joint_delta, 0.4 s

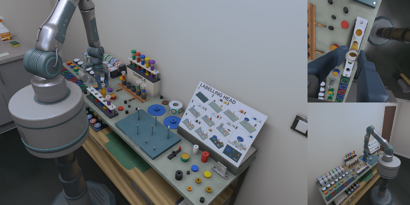R joints -19 41 134 -2 5 -66, 380 122 1059, 0 0 -100, -100 5 0, 29. Torso joints 470. Base. Camera -286 -1028 1902, 57 56 -60, 71 -70 2

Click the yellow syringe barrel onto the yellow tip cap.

R500526495493479507490 B500500500
